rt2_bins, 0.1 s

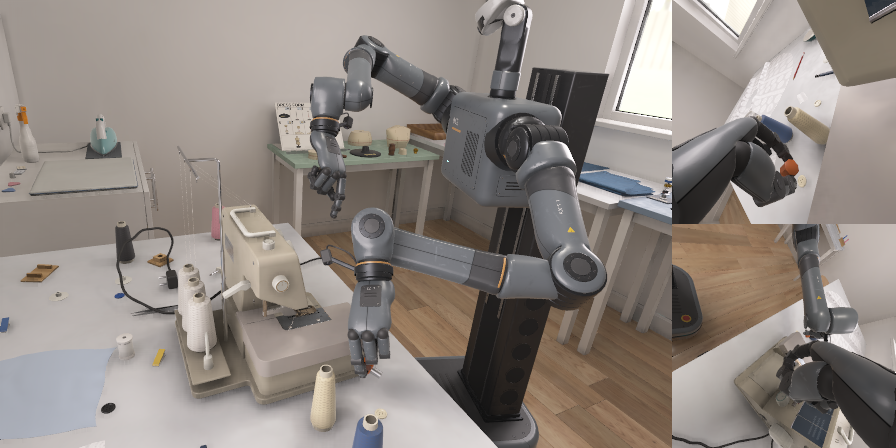R 517 145 1000, 40 -12 -91, -42 86 -30, 0, tips 35 77 95, 30 110 121, 6 40 65, -13 38 60. L 451 493 828, -17 9 -98, -30 -95 -4, 7, tips 16 -30 123, 25 -61 125, 6 -45 63, -14 -43 56. Base. Camera 605 1051 1312, -14 -91 -38, -99 12 6

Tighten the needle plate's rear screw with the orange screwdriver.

0 128 128 128 128 128 128 255 128 128 128 128 128 128 128 128 128 128 128 128 129 126 133 122 120 127 255 128 128 128 128 128 128 128 128 128 128 128 128 128 128 128
